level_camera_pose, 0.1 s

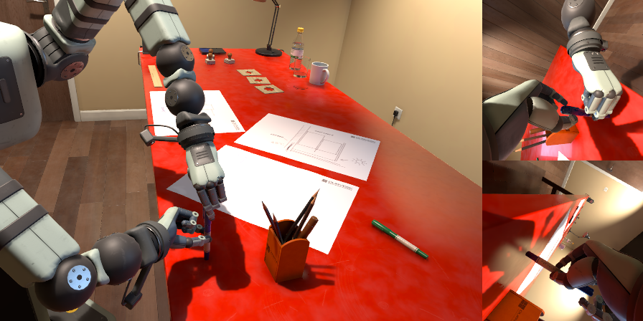R -36 458 512, 85 40 33, -35 -3 94, 2, tips 13 29 104, 13 49 105, 6 37 56, -9 35 49. L -29 397 511, 22 98 -1, -29 8 95, 13, tips 13 -21 105, 13 -58 105, 5 -37 62, -8 -34 55. Camera 525, 4 50 87, 100 -7 0
R491615378585540533465497594002t500500500i500500500m500500500r500500500 L493599378522598499471508595013t500500500i500500500m500500500r500500500

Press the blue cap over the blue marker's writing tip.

R491614378585540533465497594000t501505499i501495498r500500499 L493599378522597499471507596014
